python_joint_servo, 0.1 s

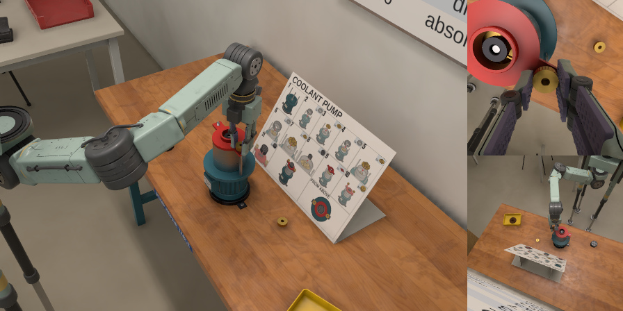R joints 56 113 -86 84 -67 97 -7, 763 -102 984, -1 0 -100, 61 -80 -1, 26. Torso joints 613. Base. Camera 393 -960 1809, 28 68 -68, 93 -38 0
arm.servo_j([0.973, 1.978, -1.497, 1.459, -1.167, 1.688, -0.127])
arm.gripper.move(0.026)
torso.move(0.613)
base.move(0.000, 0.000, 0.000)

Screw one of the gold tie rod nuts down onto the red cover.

arm.servo_j([0.975, 1.982, -1.499, 1.464, -1.169, 1.678, 0.381])
arm.gripper.move(0.022)
